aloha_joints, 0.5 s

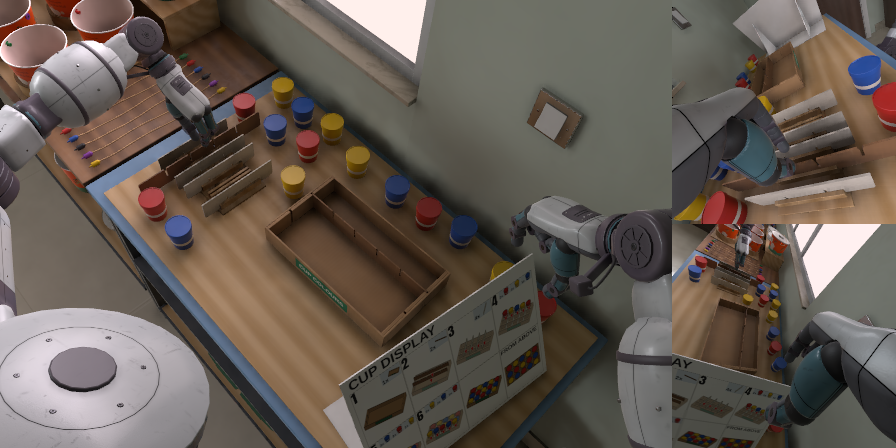R joints 141 73 -78 105 112 -79 -14, 654 -359 390, 0 0 -100, 64 77 0, 48, tips 22 11 153, 22 104 155, 8 55 93. L joints 110 56 -73 65 124 -89 -87, 791 424 98, 0 -12 -99, 9 99 -12, 3, tips 21 -41 153, 24 -75 155, 9 -54 92. Torso joints 333. Camera 112 -285 1169, 49 24 -84, 48 -88 2
[1.921, 0.973, -1.279, 1.133, 2.172, -1.555, -1.524, 0.02, 0.021, -0.041, 0.153, 0.024, -0.075, 0.155, 0.009, -0.054, 0.092, 2.453, 1.279, -1.366, 1.830, 1.956, -1.387, -0.243, 0.41, 0.022, 0.011, 0.153, 0.022, 0.104, 0.155, 0.008, 0.055, 0.093, 0.333]

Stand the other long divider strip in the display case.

[1.920, 0.963, -1.286, 1.112, 2.157, -1.573, -1.550, 0.02, 0.022, -0.042, 0.153, 0.024, -0.075, 0.155, 0.009, -0.054, 0.092, 2.452, 1.279, -1.367, 1.829, 1.956, -1.386, -0.244, 0.41, 0.022, 0.011, 0.153, 0.022, 0.105, 0.155, 0.008, 0.055, 0.092, 0.334]
